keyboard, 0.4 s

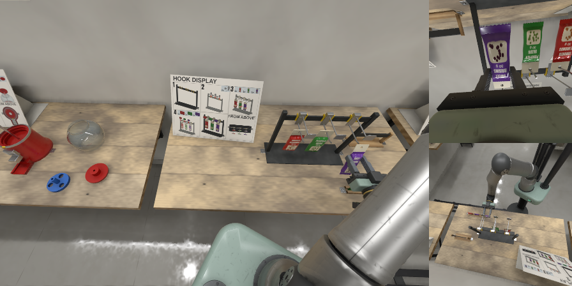R 526 594 334, 3 9 100, -100 0 3, 42. Base. Camera 773, 0 83 56, 100 0 0

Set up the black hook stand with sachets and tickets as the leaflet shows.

> f2 w7 x2
